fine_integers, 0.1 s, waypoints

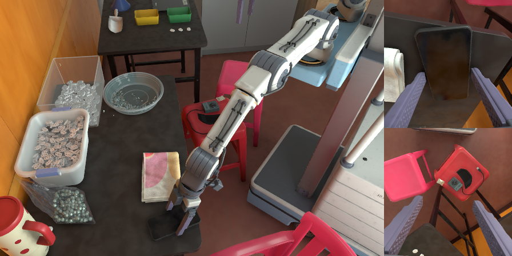R 598 77 247, 0 0 -100, 0 100 0, 80. L 349 855 19, 17 30 -94, -87 50 0, 73. Camera 69 1145 844, 41 -54 -74, -80 -60 0
59823,7707,24677,1,31415,-1,8000,34876,85523,1860,-14211,24476,2503,7259

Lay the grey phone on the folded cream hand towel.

59813,7697,24693,1,31415,-1,8000,34881,85541,1641,-14204,24473,2519,6975
